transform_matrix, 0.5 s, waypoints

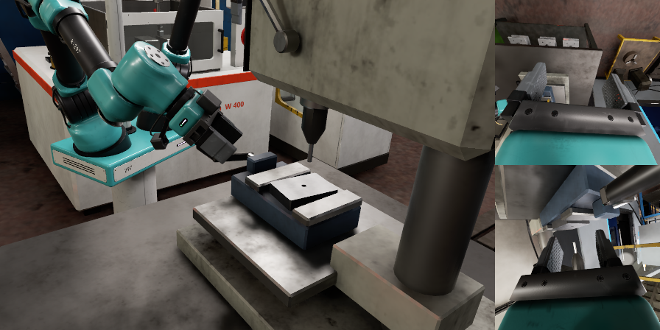R 731 -454 220, 70 34 -63, -40 92 4, 56. L 529 -38 382, 0 0 -100, 50 86 0, 94. Camera 1120 -1047 520, -46 78 -43, 85 52 5
right matrix: -0.590 -0.400 0.701 0.731 -0.221 0.916 0.336 -0.454 -0.776 0.043 -0.629 0.220; gripper: 0.056
left matrix: -0.864 0.504 -0.001 0.529 0.504 0.864 -0.002 -0.038 -0.001 -0.002 -1.000 0.382; gripper: 0.094

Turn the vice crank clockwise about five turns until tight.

right matrix: -0.623 0.204 0.755 0.617 0.125 0.979 -0.162 -0.394 -0.772 -0.007 -0.635 0.205
left matrix: -0.864 0.504 0.000 0.529 0.504 0.864 -0.003 -0.039 -0.002 -0.002 -1.000 0.382
